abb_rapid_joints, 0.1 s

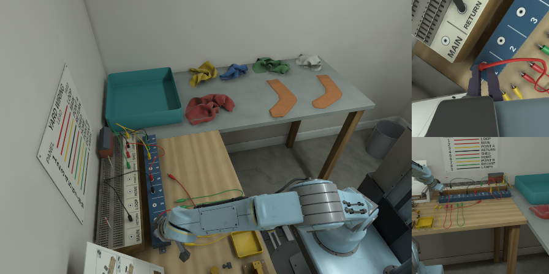R joints -25 43 -38 92 -4 29 35, 695 -63 72, 43 -38 -82, -69 -72 -2, 10. Torso joints 451. Base. Camera 624 348 865, -14 -71 -69, -98 20 0
MoveAbsJ [-24.9,42.5,-37.8,91.5,-4.1,29.3,35.0], vmax, fine, tool0;
g_MoveTo 10.2;
Set_torso [450.9];
Set_base [0.0,0.0,0.0];

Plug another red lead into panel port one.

MoveAbsJ [-24.9,42.9,-37.7,91.9,-3.8,28.5,35.2], vmax, fine, tool0;
g_MoveTo 0.0;
